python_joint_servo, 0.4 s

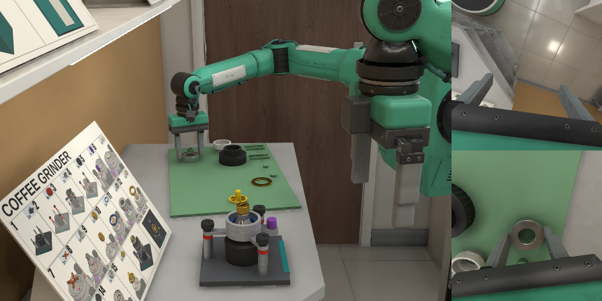R joints 88 63 -93 95 -92 85 -70, 594 -419 912, 0 -1 -100, 98 21 0, 56. L joints 166 79 -137 99 -74 116 -162, 430 558 1201, 0 0 -100, 0 100 0, 110. Torso joints 604. Camera 674 1087 1457, -12 -93 -34, -99 13 -3
right.servo_j([1.534, 1.100, -1.629, 1.665, -1.606, 1.485, -1.215])
right.gripper.move(0.056)
left.servo_j([2.896, 1.385, -2.393, 1.729, -1.295, 2.020, -2.830])
left.gripper.move(0.110)
torso.move(0.604)

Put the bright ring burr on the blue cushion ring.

right.servo_j([1.606, 1.063, -1.578, 1.723, -1.560, 1.597, -1.122])
right.gripper.move(0.046)
left.servo_j([2.896, 1.386, -2.393, 1.728, -1.295, 2.020, -2.831])
